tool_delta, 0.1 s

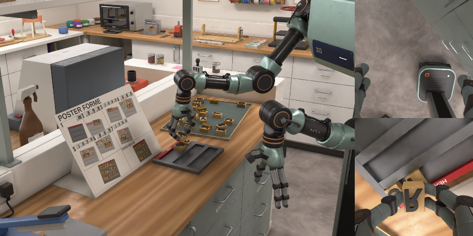R 15 692 1612, -5 100 8, -86 0 -51, 25, tips 0 -21 145, 12 21 147, -12 21 147. L 268 653 1116, 0 100 0, -30 0 96, 126, tips 0 75 145, 12 -74 147, -12 -74 147. Base. Camera 760, 0 36 93, 100 0 0

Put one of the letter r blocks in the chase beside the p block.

R520535498495498462485t500510497i500492497m500492497 L500500500 B500500500
